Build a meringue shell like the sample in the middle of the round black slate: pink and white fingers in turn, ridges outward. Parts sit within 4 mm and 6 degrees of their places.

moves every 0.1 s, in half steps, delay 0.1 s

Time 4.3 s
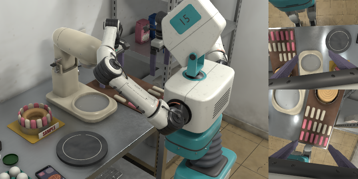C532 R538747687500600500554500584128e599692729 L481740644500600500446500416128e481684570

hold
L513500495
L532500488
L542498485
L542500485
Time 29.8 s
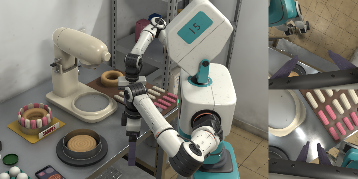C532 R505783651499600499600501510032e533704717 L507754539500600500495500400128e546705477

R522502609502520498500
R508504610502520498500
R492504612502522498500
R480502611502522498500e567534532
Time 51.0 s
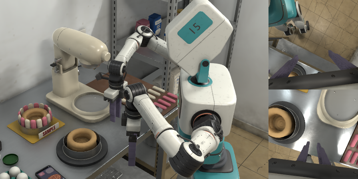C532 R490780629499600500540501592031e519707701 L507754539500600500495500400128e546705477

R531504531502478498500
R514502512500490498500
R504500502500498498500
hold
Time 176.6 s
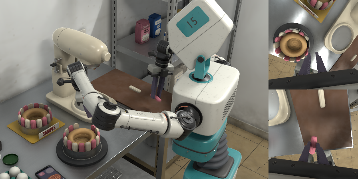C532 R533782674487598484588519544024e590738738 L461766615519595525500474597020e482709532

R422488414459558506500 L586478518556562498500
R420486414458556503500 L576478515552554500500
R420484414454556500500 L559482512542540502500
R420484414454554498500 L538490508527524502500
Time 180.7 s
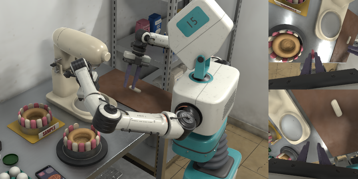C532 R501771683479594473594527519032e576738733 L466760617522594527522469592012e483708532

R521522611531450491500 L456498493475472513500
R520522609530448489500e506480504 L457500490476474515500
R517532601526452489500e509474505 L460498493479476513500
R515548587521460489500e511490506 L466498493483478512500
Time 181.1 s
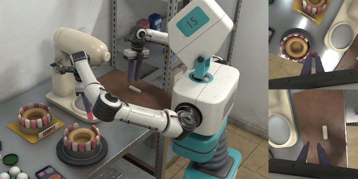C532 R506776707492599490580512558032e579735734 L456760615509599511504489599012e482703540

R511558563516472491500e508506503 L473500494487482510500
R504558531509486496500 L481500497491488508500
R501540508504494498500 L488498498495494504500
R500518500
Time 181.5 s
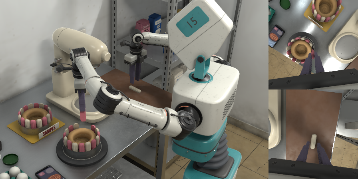C532 R508788721500600500566500575032e581735735 L450760614501600501490499600012e483700546

hold
hold
hold
R500508500 L500518500498500501500
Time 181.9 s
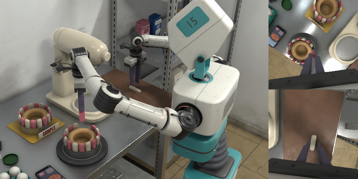C532 R508790721500600500565500576032e581736735 L450760614500600501490499599012e483700546

R500516500 L500536500
R500520500 L500546500
R500520500 L499550498
R500518500 L499552498
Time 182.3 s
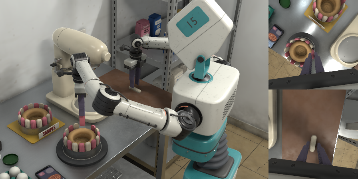C532 R508794721500600500565500576032e581737735 L450768614500600500490500599012e482702546

R500518500 L499552498
R500516500 L497546499
R500514500 L500540500
R500512500 L500528500
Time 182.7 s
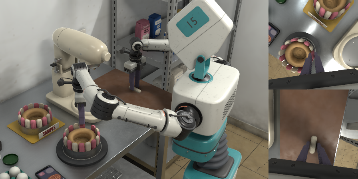C532 R508798721500600500565500576032e581739735 L449779613500600500490500599012e480708545

R500508500 L499518498
R500504500 L500508500
hold
hold
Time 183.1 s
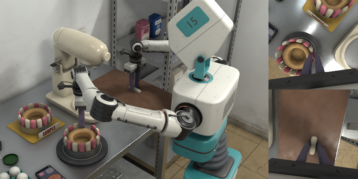C532 R508799721500600500565500576032e582739735 L449782613500600500490500599012e479709545

hold
R500500500500500500492 L500500500500500500508
hold
hold
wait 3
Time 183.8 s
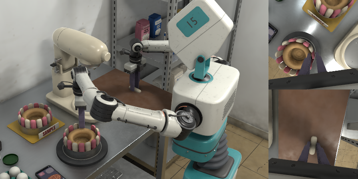C532 R508799721500600500565500576024e582739735 L449782613500600500490500599020e479709545

R499484498 L500484500e504486500
R499458498 L500456500
R497438484495508504500 L519440505510512493500
R493430457491520508500 L552440510528532484500
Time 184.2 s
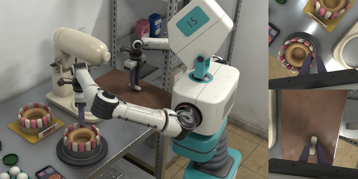C532 R508791720499600499567502574024e581736735 L451774614502600503493497600020e481705543

R487442429486532508500 L575452514541548478500
R483466405479544511500 L588464517549556477500
R481484393472550512500 L593472519554558479500
R479488389469552509500 L596470520560556483500
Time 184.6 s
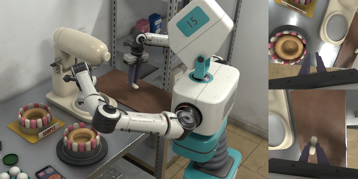C532 R505783703490599488583515553024e581735735 L467766617521594528525467591020e482710531

R478488388468552507500 L585472516555548487500
R480488387467552505500 L566478511546534491500
R481488389465550504500 L541486509531520496500
R479488389461548501500 L517494504512510497500
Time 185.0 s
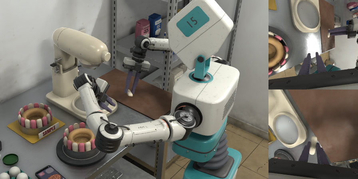C532 R500779675475592470596528506024e578740733 L484760620540575552547434559020e486721517

R480488391461546499500e483516490
R479488389460546498500e480516489
R481486389457546496500 L500500500e503494497
R481486389456542495500
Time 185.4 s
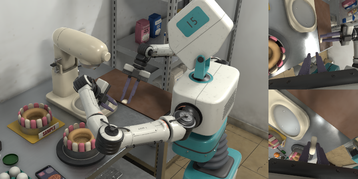C532 R495776651463581455591522465024e573744731 L484760620542575552547433558020e486721517

R479484396457538492500
R478480403459534491500
R478474418469524494500
R479466441481514497500
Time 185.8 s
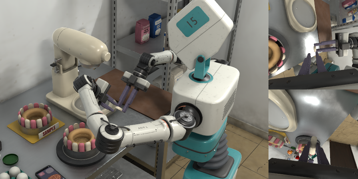C532 R491773631455570444581504441024e567748726 L484760620542575552547433558020e486721517

R479466461
R482468473498502501500
R487476484
hold
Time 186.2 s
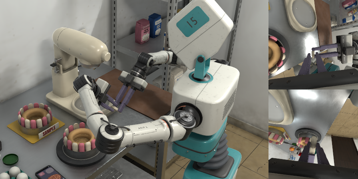C532 R487766623453567442578500437024e559746721 L484760620542575552547433558020e486721517

R498498501
hold
hold
L500500500502500499491
hold
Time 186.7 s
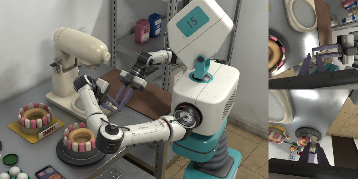C532 R486765623453567442578500437024e558746720 L484760620542574552547433558020e486721517

hold
hold
hold
hold
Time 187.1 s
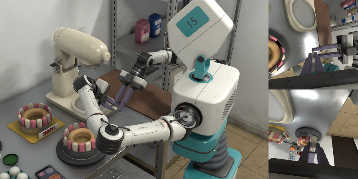C532 R486765623453567442578500437024e558746720 L485760620542574552547433558012e486721517

hold
hold
R500500500500500500508
hold
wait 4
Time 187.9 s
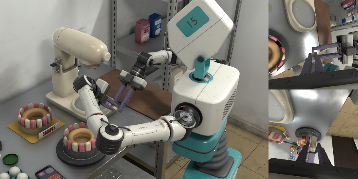C532 R486765623453567442578500437032e558746720 L484760620542574552547433558012e486721517

R507492510
R520474526
R536472548506500493500 L495500498494498502500
R550484572517500484500 L485502496487494505500
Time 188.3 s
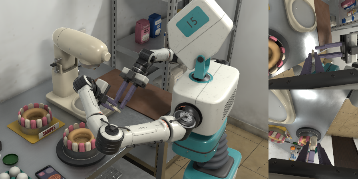C532 R490762627453568443578500437032e560745722 L484760620542574552547433558012e486721517

R555496589526500478500 L471502493478490509500
R558504595531500476500 L459502489469486513500
R561510598532500473500 L451502488463482516500
R562510600532500473500 L447502488461480516500
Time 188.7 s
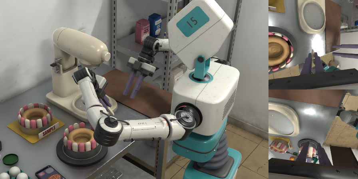C532 R502761646465584458577501437032e567736728 L477760618532586540545450573012e484716522

R563508602534498473500 L444500487463480520500
R563508602534498473500 L444500485464480522500
R562508600534500473500e526462511 L446498486466480521500
R562506600534500473500e535446511 L451498488467480520500
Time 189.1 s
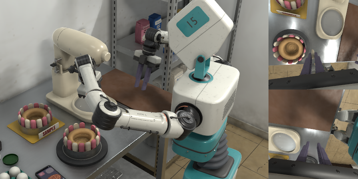C532 R517763671485597483578501437032e575727732 L463760615511598514536483592012e482705536

R555502589529500477500e536446508 L460498489475484517500
R542502569523500482500e528458503 L473498492484490513500
R526502541514500487500e515472500 L482498494491494510500
R512500517
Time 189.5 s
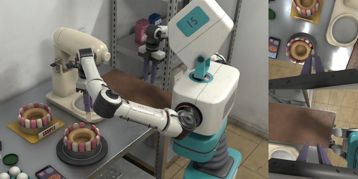C532 R527763685498600498578500438032e581719734 L457760613501600501529498596012e482702542

L500500500498500501500
R500500500502500499500
hold
hold
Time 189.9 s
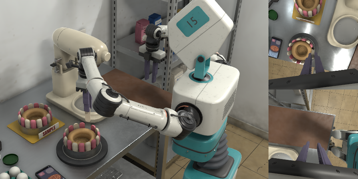C532 R527763687500600500578500437032e582717734 L457759613500600500528500596012e483701543

L500518500
L500538500
L499548498
L500550500e496512495
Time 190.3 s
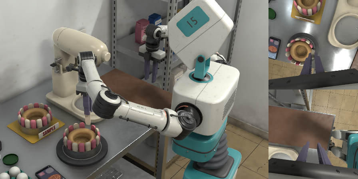C532 R527763687500600500578500437032e582717734 L457766613500600500529500596012e481704542

L500552500
L499552498
L499546498
L499540498
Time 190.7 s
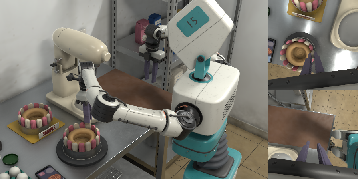C532 R527763687500600500578500437032e582717734 L457778612500600500528500596012e480707541

L500528500
L500518500
L500508500
hold
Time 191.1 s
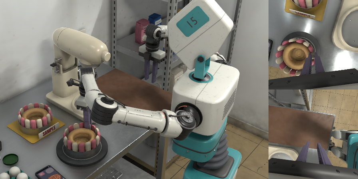C532 R527763687500600500578500437032e582717734 L456782612500600500528500596012e480709541

hold
L500500500500500500508
hold
hold
hold
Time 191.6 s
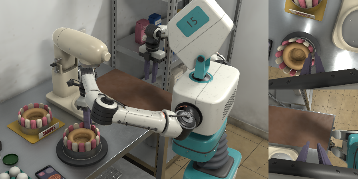C532 R527763687500600500578500437032e582717734 L456782612500600500528500596020e480709541

hold
hold
L500488500
L500466500
L501444497
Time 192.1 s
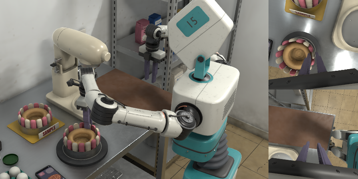C532 R527763687500600500578500437032e582717734 L456780612500600500528500596020e480708541

L501430491
L502428480
L505436461
L506442447
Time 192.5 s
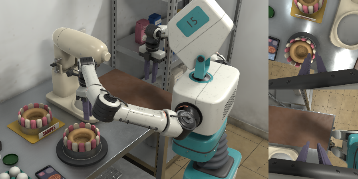C532 R527763687500600500578500437032e582717734 L457767610500600500528500596020e482704539

L506446443e521484458
L506454447e521486463
L506466458
L503478472
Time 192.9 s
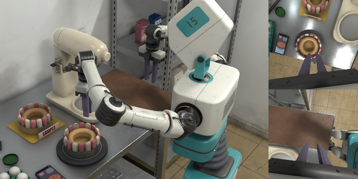C532 R527763687500600500578500437032e582717734 L458755598500600501528500596020e486701530

hold
hold
hold
hold
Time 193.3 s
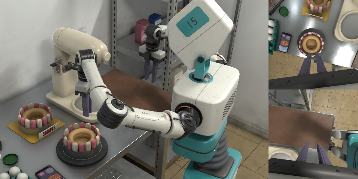C532 R527763687500600500578500437032e582717734 L458752595500600500529500596020e488701527

hold
hold
hold
hold
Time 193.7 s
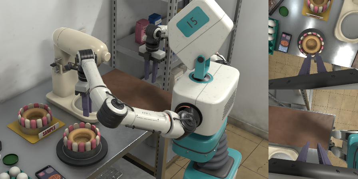C532 R527763687500600500578500437032e582717734 L458752595500600500528500596020e487701528

hold
hold
hold
hold
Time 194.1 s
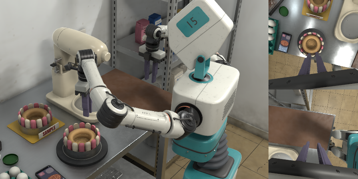C532 R527763687500600500578500437032e582717734 L458752595500600500528500596020e487701528

done
